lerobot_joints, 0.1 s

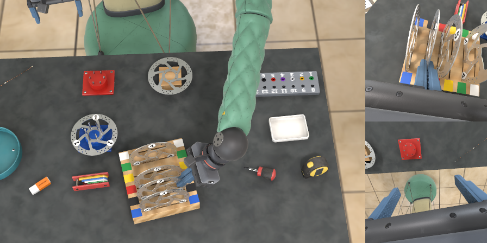R joints 104 58 -88 126 -76 97 -110, 598 -233 1083, 0 0 -100, 0 -100 0, 110. L joints 96 11 -123 39 -20 61 100, 1090 21 901, 5 -64 -77, -100 -6 -2, 2. Torso joints 596. Camera 1709 -45 2391, -47 6 -88, 18 98 -3
{"right_j1.pos": 104.5, "right_j2.pos": 57.9, "right_j3.pos": -87.6, "right_j4.pos": 126.4, "right_j5.pos": -75.5, "right_j6.pos": 97.1, "right_j7.pos": -110.5, "right_grip.pos": 100, "left_j1.pos": 95.9, "left_j2.pos": 11.1, "left_j3.pos": -122.7, "left_j4.pos": 39.4, "left_j5.pos": -20.4, "left_j6.pos": 60.9, "left_j7.pos": 99.6, "left_grip.pos": 1, "t1.pos": 595.9}

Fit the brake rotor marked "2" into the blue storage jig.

{"right_j1.pos": 104.5, "right_j2.pos": 57.9, "right_j3.pos": -87.6, "right_j4.pos": 126.4, "right_j5.pos": -75.6, "right_j6.pos": 97.1, "right_j7.pos": -110.5, "right_grip.pos": 100, "left_j1.pos": 96.1, "left_j2.pos": 11.1, "left_j3.pos": -122.7, "left_j4.pos": 39.4, "left_j5.pos": -20.4, "left_j6.pos": 61.0, "left_j7.pos": 99.7, "left_grip.pos": 0, "t1.pos": 596.1}
